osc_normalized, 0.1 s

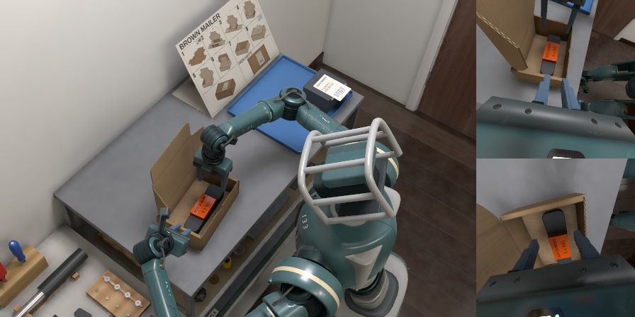R 466 -57 106, 2 6 -100, -100 1 -2, 69. L 442 156 151, 1 -75 -66, -100 0 -2, 22. Base. Camera -81 859 1666, 27 -53 -80, -88 -47 2

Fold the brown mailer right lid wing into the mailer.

[-0.009, -0.106, 0.055, 0.174, -0.015, -0.027, -0.25, -0.040, -0.053, -0.045, 0.068, -0.004, -0.003, 0.60, 0.000, 0.000, 0.000]
